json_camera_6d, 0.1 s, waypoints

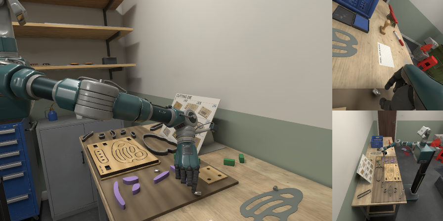R 87 246 660, 5 98 18, -4 18 -98, 10, tips 15 29 124, 15 64 125, 6 44 74, -10 40 66, -21 39 60. Base. Camera 416, -5 -98 -19
{"arm": {"position": [0.087, 0.246, 0.660], "rotation": [0.998, -0.039, -0.044, -0.036, 0.180, -0.983], "gripper": 0.010, "thumb": [0.015, 0.029, 0.124], "index": [0.015, 0.064, 0.125], "middle": [0.006, 0.044, 0.074], "ring": [-0.010, 0.040, 0.066], "little": [-0.021, 0.039, 0.060]}, "base": [0.000, 0.000, 0.000]}

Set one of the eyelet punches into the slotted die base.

{"arm": {"position": [0.086, 0.247, 0.660], "rotation": [0.999, -0.040, -0.035, -0.027, 0.182, -0.983], "gripper": 0.011, "thumb": [0.015, 0.029, 0.124], "index": [0.015, 0.064, 0.125], "middle": [0.006, 0.044, 0.075], "ring": [-0.010, 0.040, 0.066], "little": [-0.021, 0.039, 0.060]}, "base": [0.000, 0.000, 0.000]}
